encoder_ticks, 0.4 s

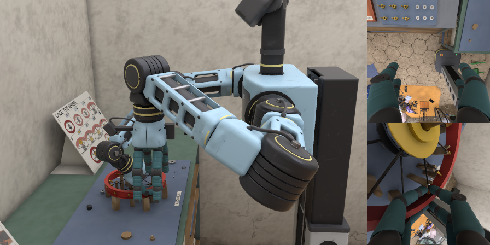R joints 90 2 -129 61 -56 99 10, 404 -120 85, -56 -40 -73, -55 -48 69, 0, tips 19 -8 131, 19 8 131, -19 5 131, -19 -6 130. L joints 98 88 -71 127 -72 112 -47, 331 341 334, 0 0 -100, 0 -100 0, 112, tips 19 66 131, 19 -66 131, -19 -66 131, -19 66 131. Torso joints 752. Base. Camera 202 1058 683, 8 -95 -30, -100 -8 -2
3075,2068,579,2737,1406,3171,2160,0,19,-8,131,19,8,131,-19,5,131,-19,-6,130,3167,3048,1246,3495,1227,3319,1511,112,19,66,131,19,-66,131,-19,-66,131,-19,66,131,752,0,0,2048

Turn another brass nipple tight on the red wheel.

3131,2176,603,2908,1373,3041,2145,0,19,10,122,19,-18,116,-19,-17,116,-19,16,117,3165,3050,1244,3499,1225,3315,1511,112,19,66,131,19,-66,131,-19,-66,131,-19,66,131,754,0,0,2048
